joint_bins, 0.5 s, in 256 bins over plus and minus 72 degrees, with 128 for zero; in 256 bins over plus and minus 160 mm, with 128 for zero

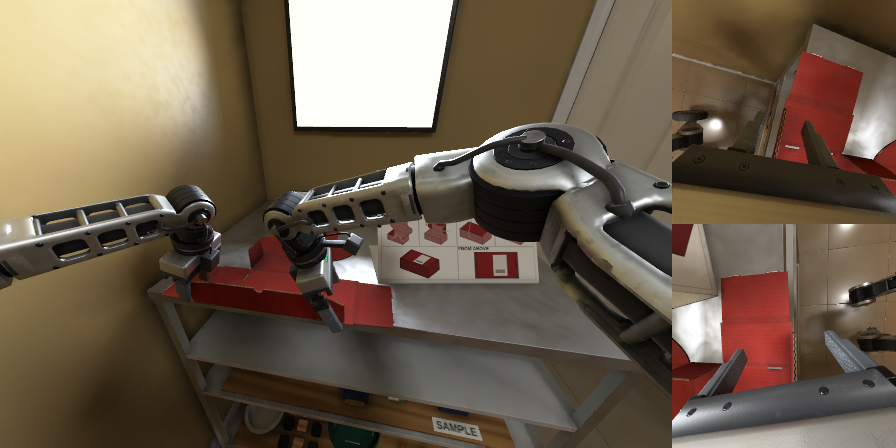R joints 111 -5 -118 72 -73 88 159, 476 -9 922, 9 -35 -93, -100 0 -10, 109. L joints 94 45 -93 88 -106 95 123, 529 299 920, 15 30 -94, 98 -17 10, 52. Torso joints 350. Base. Camera 132 -2 1255, 90 -2 -43, -3 -100 0

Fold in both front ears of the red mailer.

128 128 128 126 128 128 126 0 128 127 128 126 129 129 127 0 128 128 128 128
